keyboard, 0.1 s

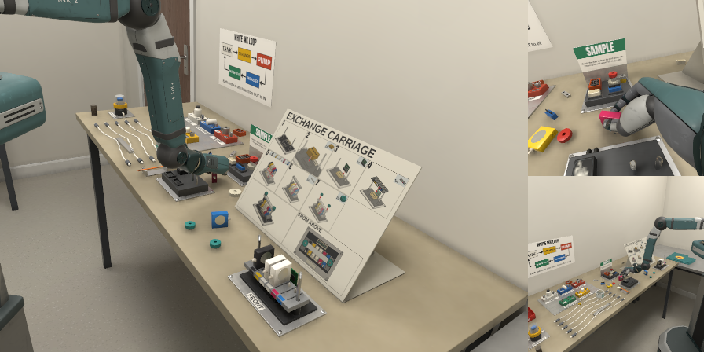R -114 513 1117, -10 65 76, 99 1 13, 6, tips 16 30 125, 16 57 126, 6 44 66. Base. Camera 541, 3 42 91, 100 -7 0

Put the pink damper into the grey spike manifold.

> r1 z4 thumb 0 -2 -1 index 0 2 0
